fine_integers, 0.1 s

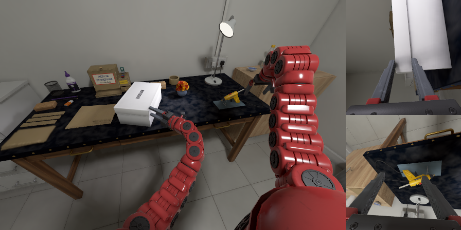R 638 -591 188, 39 -31 -87, 37 91 -16, 80. L 707 -31 108, 77 64 -2, 0 -4 -100, 35. Camera 166 -22 538, 74 -17 -65, -23 -97 0
63821,-59087,18836,4627,26244,-3363,8000,70740,-3093,10848,-14941,6769,-6977,3463

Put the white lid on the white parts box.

63827,-59085,18831,4628,26243,-3362,8000,70752,-3065,10314,-14931,6759,-6994,0
